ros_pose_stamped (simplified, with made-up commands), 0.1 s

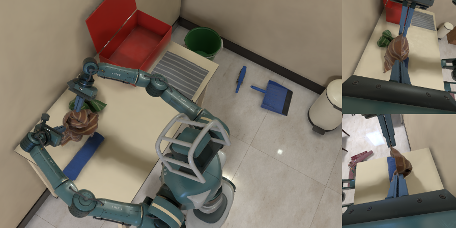R 598 11 267, -1 63 -77, 100 2 0, 2. L 592 126 269, 1 -71 -71, -100 0 -1, 2. Base. Camera -71 557 1758, 18 -44 -88, -87 -50 7
right_pose: {position: {x: 0.5976, y: 0.0111, z: 0.2666}, orientation: {x: -0.658, y: -0.673, z: -0.236, w: 0.240}}
right_gripper: {position: 0.0024}
left_pose: {position: {x: 0.5924, y: 0.1263, z: 0.2693}, orientation: {x: 0.650, y: -0.656, z: 0.275, w: 0.267}}
left_gripper: {position: 0.0019}
base: {forward: 0.0000, left: 0.0000, turn_left: 0.000}

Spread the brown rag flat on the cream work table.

right_pose: {position: {x: 0.5975, y: 0.0108, z: 0.2664}, orientation: {x: -0.658, y: -0.673, z: -0.236, w: 0.240}}
right_gripper: {position: 0.0045}
left_pose: {position: {x: 0.5925, y: 0.1330, z: 0.2693}, orientation: {x: 0.650, y: -0.656, z: 0.275, w: 0.267}}
left_gripper: {position: 0.0000}
base: {forward: 0.0000, left: -0.0002, turn_left: -0.001}
